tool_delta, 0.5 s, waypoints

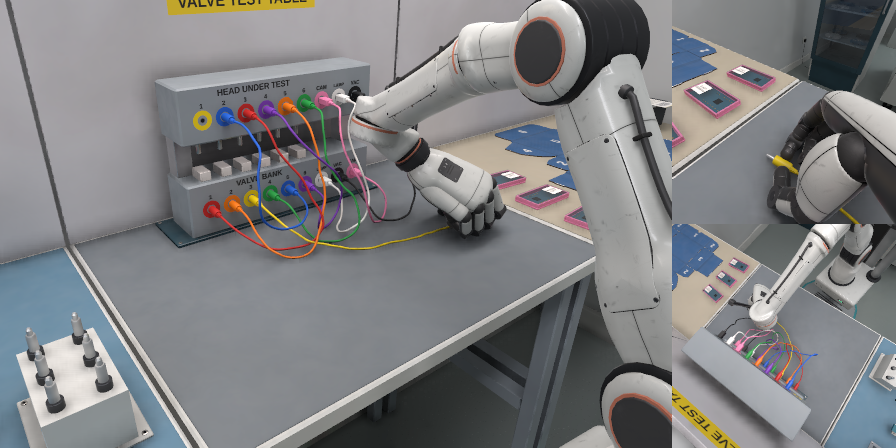R 265 463 934, 27 86 42, 84 0 -54, 1, tips 25 50 155, 26 82 157, 9 61 105, -14 57 94, -30 55 84. Base. Camera 1312, 1 45 89, 100 -1 0

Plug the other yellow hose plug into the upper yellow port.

R499501502500500500499t502513494i503486492m500499491r500500493l501502493 B500500500
